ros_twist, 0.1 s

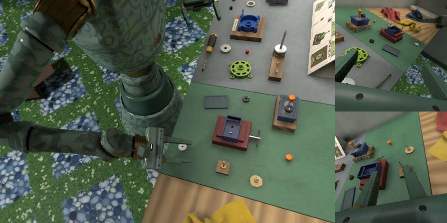R 420 -359 142, 83 40 -38, 32 -91 -26, 40. L 275 151 161, 57 -78 -23, -79 -61 10, 110. Base. Camera 577 -579 798, -34 41 -84, 89 42 -16

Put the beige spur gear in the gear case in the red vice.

right_twist: {linear: {x: 0.081, y: 0.011, z: -0.017}, angular: {x: -0.04, y: 0.14, z: 0.02}}
right_gripper: {position: 0.040}
left_twist: {linear: {x: 0.000, y: 0.000, z: 0.000}, angular: {x: 0.00, y: 0.00, z: 0.00}}
left_gripper: {position: 0.110}
cmd_vel: {linear: {x: 0.000, y: 0.000}, angular: {z: 0.00}}
